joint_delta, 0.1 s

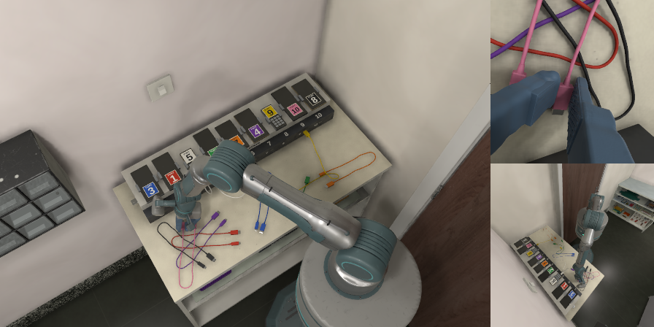R joints -28 69 89 42 19 15, 542 337 813, 2 26 -96, 45 86 24, 15. Torso joints 346. Base. Camera -120 429 2403, 42 -24 -88, -55 -84 -3

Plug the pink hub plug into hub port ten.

R500505496502500498494 B500500500
